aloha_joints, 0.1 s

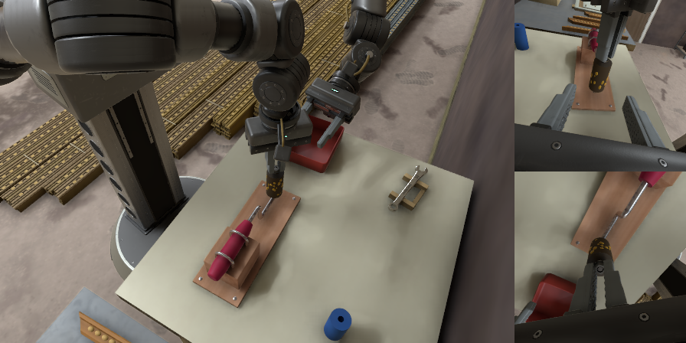R joints 114 -6 -115 101 -58 19 53, 446 26 133, 0 0 -100, -58 -81 0, 11. L joints 90 57 -123 117 0 24 -117, 444 139 130, 2 -94 -34, -100 -2 0, 60. Torso joints 715. Base. Camera 704 -338 682, -40 47 -79, 77 64 0
[1.562, 0.990, -2.148, 2.040, 0.007, 0.412, -2.046, 0.55, 1.993, -0.110, -2.010, 1.761, -1.016, 0.327, 0.920, 0.10, 0.715, 0.000, 0.000, 0.000]

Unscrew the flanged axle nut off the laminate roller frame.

[1.562, 0.990, -2.148, 2.039, 0.007, 0.413, -2.046, 0.55, 2.041, -0.128, -2.076, 1.778, -0.921, 0.344, 0.367, 0.00, 0.714, 0.000, 0.000, 0.000]
